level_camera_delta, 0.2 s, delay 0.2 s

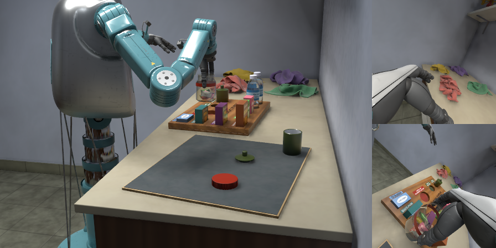R 70 287 1534, 0 100 0, 24 0 97, 72, tips 15 0 125, 23 92 127, 6 80 126. L -82 238 2157, 80 57 -18, -22 0 -98, 96, tips 15 12 123, 21 -106 124, 4 -106 125. Base. Camera 484, -1 28 96, 100 2 0

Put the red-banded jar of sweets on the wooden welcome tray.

R499499499500500500485t499511501i500500500m500489498 L499499499500500500500 B535559500
